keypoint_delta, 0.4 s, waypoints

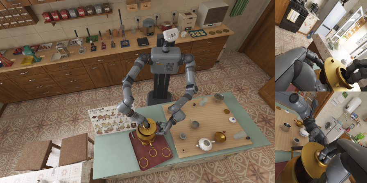R -36 935 393, 16 98 -9, 86 -19 -48, 49, tips 16 12 123, 26 78 124, 6 78 125, -14 43 57. L 61 971 357, -95 29 13, 9 -14 99, 24, tips 17 -19 124, 26 -74 125, 6 -44 75, -13 -40 67. Base. Camera 1238, -6 80 60, 100 8 0

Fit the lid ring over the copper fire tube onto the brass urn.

R476485505522504487534476473t501496500i501507500m500508499r500497508 L499500500502500504501502496t500500500i500500500m500500500r500500501 B500500499
